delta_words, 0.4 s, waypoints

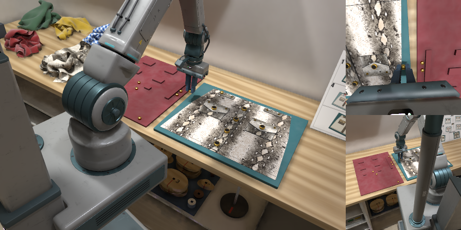R 93 632 960, -1 100 0, -84 -1 55, 12. Base. Camera 712, 2 62 78, 100 -4 0

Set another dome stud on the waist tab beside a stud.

R right 142 down 10 away 35 tipaway 0 close 12 B500500500
